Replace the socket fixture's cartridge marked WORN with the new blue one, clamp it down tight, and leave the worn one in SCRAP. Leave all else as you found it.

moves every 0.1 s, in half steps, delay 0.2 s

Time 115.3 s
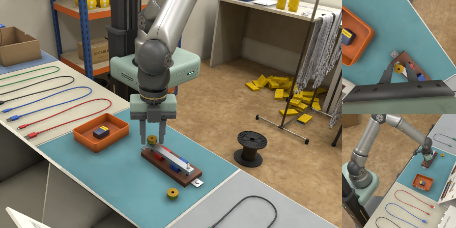C531 R494624414501600500598500521036e522511481

R500498500500396500500
R500500500500398500500
R500500500500398500500e469490499
R500500500500398500500
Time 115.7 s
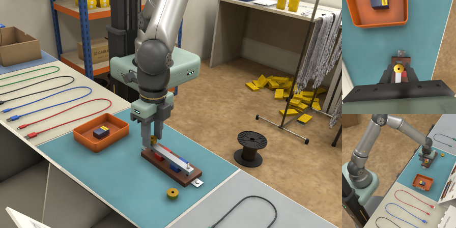C531 R494624414501600500553499585036e514508481

R500500500500400500500
R498498500500414500500
R500500500500434500500
R500500500498464500500
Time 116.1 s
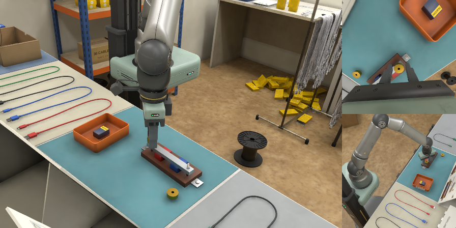C531 R493624414500600501479499598036e506506480

hold
R502500500500500500500
hold
R500500500
